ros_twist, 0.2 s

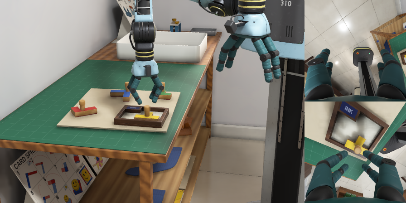R 418 -289 107, 0 1 -100, -86 50 0, 34, tips 19 -25 131, 19 25 131, -19 24 131, -19 -25 131. L 540 173 320, 0 0 -100, 0 -100 0, 112, tips 19 66 131, 19 -66 131, -19 -66 131, -19 66 131. Base. Camera 1440 736 624, -67 -66 -34, -69 72 -1

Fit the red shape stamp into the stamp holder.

right_twist: {linear: {x: 0.083, y: -0.190, z: 0.005}, angular: {x: 0.01, y: -0.01, z: -0.07}}
right_gripper: {position: 0.034}
right_thumb: {thumb_x: 0.000, thumb_y: 0.000, thumb_z: 0.000}
right_index: {index_x: 0.000, index_y: 0.000, index_z: 0.000}
right_middle: {middle_x: 0.000, middle_y: 0.000, middle_z: 0.000}
right_ring: {ring_x: 0.000, ring_y: 0.000, ring_z: 0.000}
left_twist: {linear: {x: -0.001, y: 0.002, z: 0.000}, angular: {x: 0.00, y: 0.00, z: 0.00}}
left_gripper: {position: 0.112}
left_thumb: {thumb_x: 0.000, thumb_y: 0.000, thumb_z: 0.000}
left_index: {index_x: 0.000, index_y: 0.000, index_z: 0.000}
left_middle: {middle_x: 0.000, middle_y: 0.000, middle_z: 0.000}
left_ring: {ring_x: 0.000, ring_y: 0.000, ring_z: 0.000}
cmd_vel: {linear: {x: 0.000, y: 0.000}, angular: {z: 0.00}}
